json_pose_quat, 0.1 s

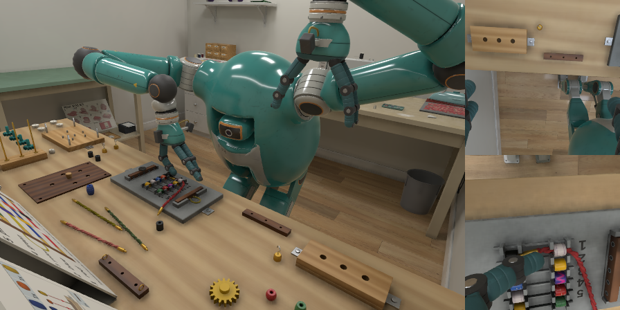R 363 -35 40, 0 14 -99, 1 99 14, 83, tips 0 -7 139, 12 82 143, -12 104 128. L 340 321 294, 0 0 -100, 0 -100 0, 126, tips 0 75 145, 12 -74 147, -12 -74 147. Base. Camera 851 517 434, -73 -54 -42, -60 80 4
{"right": {"position": [0.363, -0.035, 0.040], "rotation": [0.001, -0.004, -0.997, -0.071], "gripper": 0.083, "thumb": [0.000, -0.007, 0.139], "index": [0.012, 0.082, 0.143], "middle": [-0.012, 0.104, 0.128]}, "left": {"position": [0.340, 0.321, 0.294], "rotation": [0.000, 1.000, 0.001, 0.000], "gripper": 0.126, "thumb": [0.000, 0.075, 0.145], "index": [0.012, -0.074, 0.147], "middle": [-0.012, -0.074, 0.147]}, "base": [0.000, 0.000, 0.000]}

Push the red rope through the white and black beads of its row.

{"right": {"position": [0.367, -0.030, 0.051], "rotation": [0.002, -0.004, -0.998, -0.070], "gripper": 0.084, "thumb": [0.000, -0.009, 0.142], "middle": [-0.012, 0.103, 0.128]}, "left": {"position": [0.340, 0.322, 0.294]}}
